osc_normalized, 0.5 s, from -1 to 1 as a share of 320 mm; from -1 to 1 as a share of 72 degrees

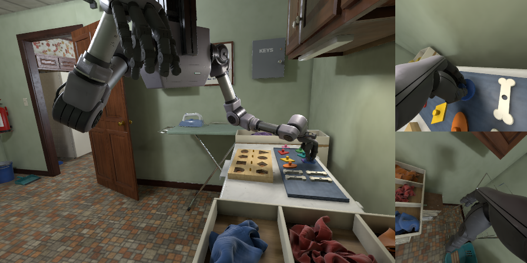R 487 -386 488, 0 0 -100, 100 0 0, 96, tips 15 -12 123, 26 105 124, 5 106 125, -16 106 122, -40 102 103. L 407 519 64, 0 1 -100, -18 -98 0, 7, tips 15 -37 123, 22 -59 125, 5 -58 125, -12 -41 58, -27 -39 53. Base. Camera 797 -548 460, -75 62 -22, 64 76 -5

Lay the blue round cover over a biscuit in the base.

[0.000, 0.000, 0.000, 0.000, 0.000, 0.000, -1.00, 0.000, 0.000, 0.000, 0.000, 0.000, 0.000, 0.000, 0.000, 0.000, 0.000, 0.000, 0.000, 0.000, 0.000, 0.000, -0.339, -0.138, 0.068, 0.023, 0.065, -0.001, 1.00, 0.000, 0.000, 0.000, 0.000, 0.000, 0.000, 0.000, 0.000, 0.000, -0.001, -0.004, -0.005, -0.001, -0.003, -0.002, 0.000, 0.000, 0.000]
